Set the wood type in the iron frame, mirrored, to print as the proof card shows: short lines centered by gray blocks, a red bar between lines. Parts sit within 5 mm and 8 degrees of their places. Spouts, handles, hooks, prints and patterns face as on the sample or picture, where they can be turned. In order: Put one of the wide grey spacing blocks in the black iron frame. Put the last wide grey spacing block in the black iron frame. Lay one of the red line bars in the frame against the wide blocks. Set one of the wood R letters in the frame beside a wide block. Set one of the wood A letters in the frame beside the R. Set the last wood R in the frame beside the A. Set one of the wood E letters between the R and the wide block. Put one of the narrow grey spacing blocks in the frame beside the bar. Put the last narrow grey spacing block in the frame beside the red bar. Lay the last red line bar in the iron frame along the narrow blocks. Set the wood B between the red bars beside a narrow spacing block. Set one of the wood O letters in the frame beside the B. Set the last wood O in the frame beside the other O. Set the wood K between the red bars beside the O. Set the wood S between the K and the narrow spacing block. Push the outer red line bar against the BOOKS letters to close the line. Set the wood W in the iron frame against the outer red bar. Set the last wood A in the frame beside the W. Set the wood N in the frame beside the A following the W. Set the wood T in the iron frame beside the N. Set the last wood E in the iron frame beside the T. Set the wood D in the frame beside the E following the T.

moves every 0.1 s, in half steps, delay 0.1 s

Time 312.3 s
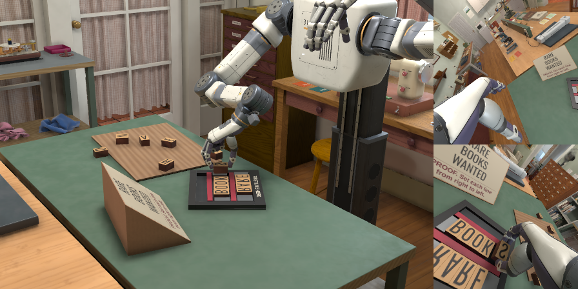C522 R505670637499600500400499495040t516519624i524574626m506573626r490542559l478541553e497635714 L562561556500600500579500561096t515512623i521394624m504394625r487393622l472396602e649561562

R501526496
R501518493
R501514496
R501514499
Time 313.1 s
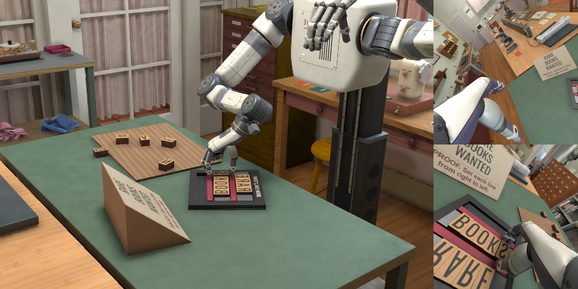C522 R505678637500600500400500494040t516519624i524574626m506573626r490542559l478541553e499637715 L562561556500600500579500561096t515512623i521394624m504394625r487393622l472396602e649561562

Rt500502500i500499500m500499500
Rt500499500i500501500m500501500
Rt500497500i500504500m500504500
R500500500t500497500i500504500m500504500
hold
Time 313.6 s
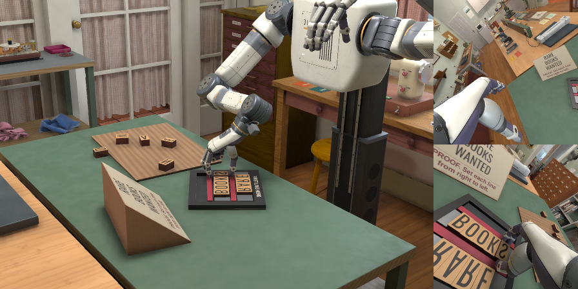C522 R505677636500600500400500495043t516517624i524575626m506575626r490542559l478541553e499637715 L562561556500600500579500561096t515512623i521394624m504394625r487393622l472396602e649561562

Rt500499500m500502500r500500502l500500502
Rr500500503l500500503
Rr500500504l501498505
Rl501498503
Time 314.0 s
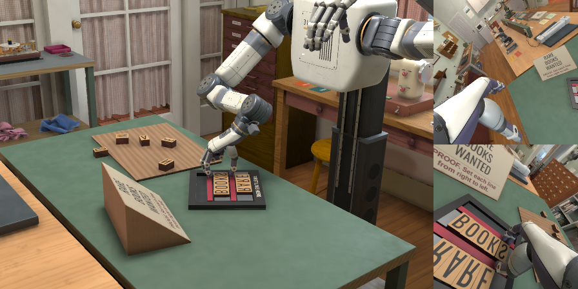C522 R505678636500600500400500495048t515515624i524578626m506578626r490542561l478541555e499637715 L562561556500600500579500561096t515512623i521394624m504394625r487393622l472396602e649561562

Rr500500502l501499503
Rr500500502
hold
Rl500500501
Rr500499501
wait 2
R500496500r500499501
R500488500
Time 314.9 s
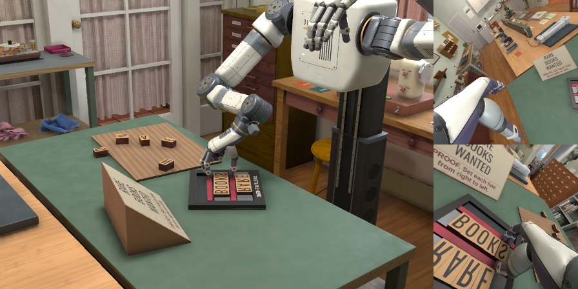C522 R505678636500600500400500495048t515515624i524578626m506579626r490541565l478539559e499637715 L562561556500600500579500561096t515512623i521394624m504394625r487393622l472396602e649561562

R500482500
R499480499t500499500i500501500m500501500
R484478488
R465478477500502500500
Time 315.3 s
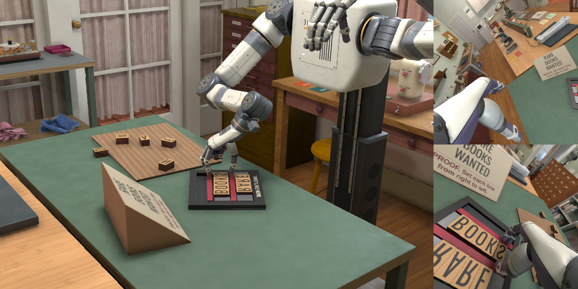C522 R505674636500600500400500494049t515515624i524578626m506579626r490540566l478539560e498636714 L562561556500600500579500561096t515512623i521394624m504394625r487393622l472396602e649561562

R440484460e483474477
R425494449500502500500e483472471
R419502447499504501500e485472468
R428508452
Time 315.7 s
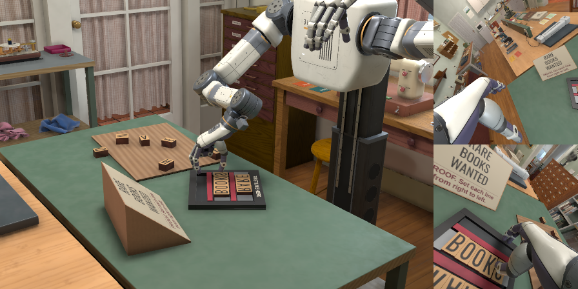C522 R495672630500600501400500496050t515514624i524579626m506579626r490540566l478539560e496632710 L562561556500600500579500561096t515512623i521394624m504394625r487393622l472396602e649561562

R445512462
R462512474
R482508487
R493502496
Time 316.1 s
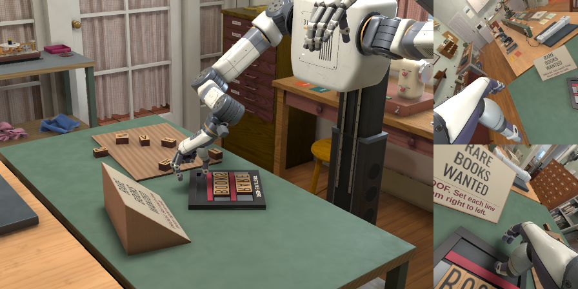C522 R483674622500600500400500497050t515514624i524579626m506579626r490540566l478539560e495630705 L562561556500600500579500561096t515512623i521394624m504394625r487393622l472396602e649561562

hold
R499500501500502500500
hold
hold
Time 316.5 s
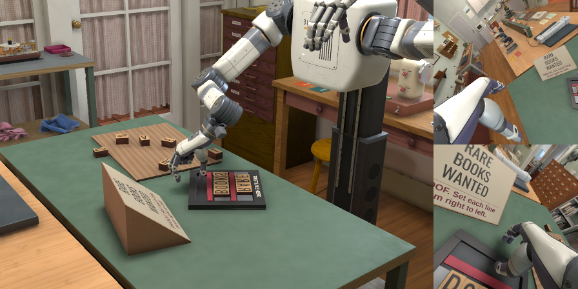C522 R482674621500600500400500497050t515514624i524579626m506579626r490540566l478539560e495629705 L562561556500600500579500561096t515512623i521394624m504394625r487393622l472396602e649561562

hold
R500512500
R500524500
R501532501
R503528500
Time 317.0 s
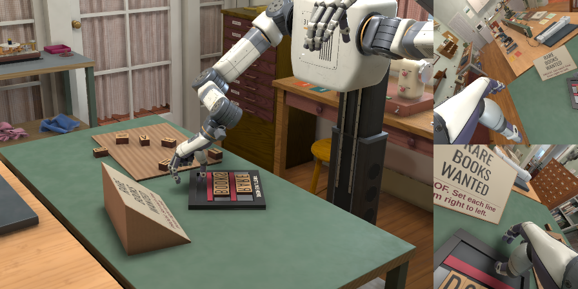C522 R482676621500600500400500498050t515514624i524579626m506579626r490540566l478539560e496630705 L562561556500600500579500561096t515512623i521394624m504394625r487393622l472396602e649561562

R503520500
R504512498
R511506499
R518502500
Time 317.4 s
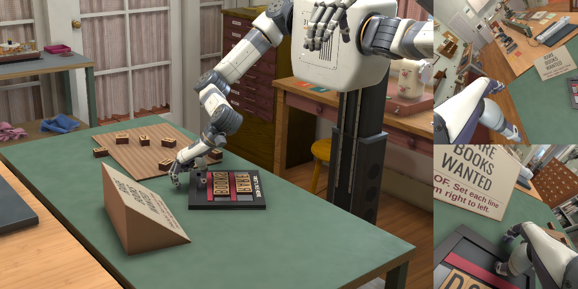C522 R483680621500600500400500498050t515514624i524579626m506579626r490540566l478539560e497632705 L562561556500600500579500561096t515512623i521394624m504394625r487393622l472396602e649561562

R523500502
R523500502
R518500500
R516500501
